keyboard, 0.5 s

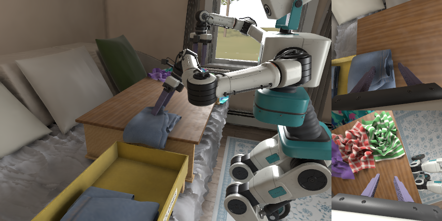R 204 271 1397, 0 100 0, 67 0 -75, 52. L -26 396 945, -46 89 -1, 31 17 93, 83. Base. Camera 1184, 1 39 92, 100 -2 0

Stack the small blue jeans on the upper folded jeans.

L> f4
